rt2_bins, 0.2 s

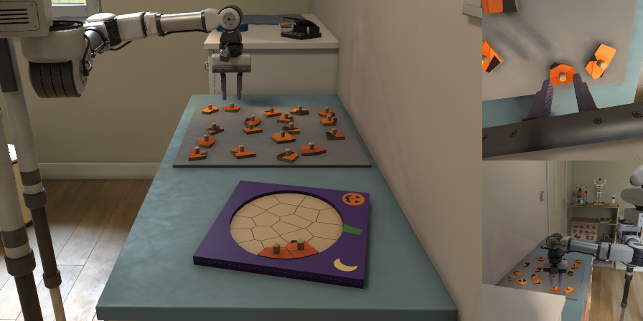R 693 241 835, -1 0 -100, -98 21 1, 32. Base. Camera 342 -1174 1229, 24 89 -38, 96 -26 -1

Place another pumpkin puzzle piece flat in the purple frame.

0 128 128 123 128 128 128 182 128 128 128
